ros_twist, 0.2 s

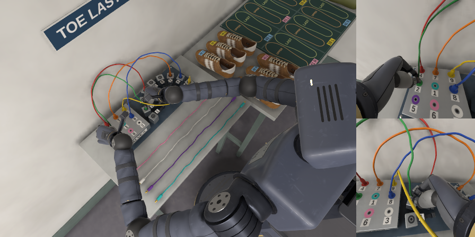R 646 79 98, 17 44 -88, 95 -31 3, 0, tips 15 40 125, 17 52 126, 7 45 64, -10 43 57, -22 42 52. L 652 271 100, 35 -33 -88, -81 -59 -10, 0, tips 15 -41 125, 16 -56 127, 7 -45 63, -10 -43 56, -22 -42 51. Base. Camera 110 329 1056, 35 -29 -89, -69 -73 -3

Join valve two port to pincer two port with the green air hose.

right_twist: {linear: {x: 0.001, y: -0.003, z: 0.029}, angular: {x: 0.00, y: 0.00, z: 0.00}}
right_gripper: {position: 0.000}
right_thumb: {thumb_x: -0.009, thumb_y: -0.054, thumb_z: 0.020}
right_index: {index_x: -0.012, index_y: 0.054, index_z: 0.030}
right_middle: {middle_x: 0.000, middle_y: -0.005, middle_z: 0.017}
right_ring: {ring_x: 0.000, ring_y: -0.006, ring_z: 0.011}
right_little: {little_x: 0.004, little_y: -0.004, little_z: 0.011}
left_twist: {linear: {x: -0.001, y: -0.001, z: 0.031}, angular: {x: 0.00, y: 0.00, z: 0.00}}
left_gripper: {position: 0.000}
left_thumb: {thumb_x: -0.006, thumb_y: 0.060, thumb_z: 0.029}
left_index: {index_x: -0.011, index_y: -0.051, index_z: 0.027}
left_middle: {middle_x: 0.000, middle_y: 0.005, middle_z: 0.021}
left_ring: {ring_x: 0.003, ring_y: 0.007, ring_z: 0.007}
left_little: {little_x: 0.004, little_y: 0.005, little_z: 0.011}
cmd_vel: {linear: {x: 0.000, y: 0.000}, angular: {z: 0.00}}
